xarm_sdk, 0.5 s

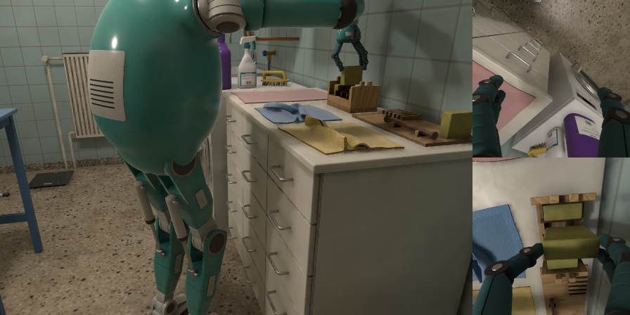R 564 -344 1012, 1 -1 -100, 79 -62 1, 69, tips 0 -17 145, 12 69 145, -12 69 145. L 400 272 1031, 14 0 -99, 0 100 0, 126, tips 0 75 145, 12 -74 147, -12 -74 147. Base. Camera -716 -889 1133, 72 61 -34, 64 -77 -1
right.set_servo_cartesian([564.4, -343.6, 1011.8, 179.4, -0.1, 51.8])
right.set_gripper_position(466)
right.move_thumb(0.0, -17.1, 145.1)
right.move_index(11.5, 68.9, 144.9)
right.move_middle(-11.5, 69.2, 144.8)
left.set_servo_cartesian([399.8, 272.1, 1030.6, 179.9, 8.2, -179.8])
left.set_gripper_position(850)
left.move_thumb(0.0, 75.1, 145.5)
left.move_index(11.5, -74.0, 146.6)
left.move_middle(-11.5, -74.0, 146.6)
base.move(0.0, 0.0, 0.0)

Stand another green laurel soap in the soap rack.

right.set_servo_cartesian([562.6, -341.6, 985.4, 179.5, -0.1, 52.8])
right.set_gripper_position(365)
right.move_thumb(0.0, -5.0, 140.2)
right.move_index(11.5, 59.0, 147.3)
right.move_middle(-11.5, 59.8, 147.1)
left.set_servo_cartesian([399.8, 272.2, 1030.4, 179.9, 8.1, -179.8])
